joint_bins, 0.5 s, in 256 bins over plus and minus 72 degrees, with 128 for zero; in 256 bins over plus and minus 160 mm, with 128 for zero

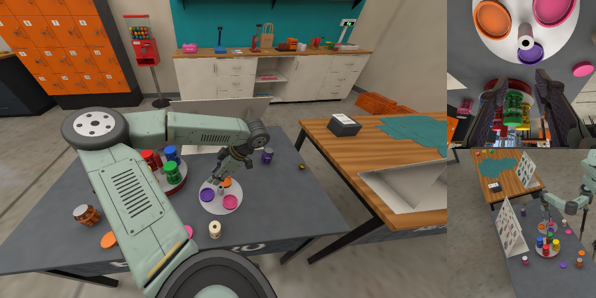R joints -43 112 92 127 83 106 18, 603 -13 882, 9 51 -85, -99 16 0, 42. Torso joints 619. Base. Camera 239 -9 1354, 73 -8 -68, -11 -99 0

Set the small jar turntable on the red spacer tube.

135 126 134 128 129 126 119 89 129 128 128 128
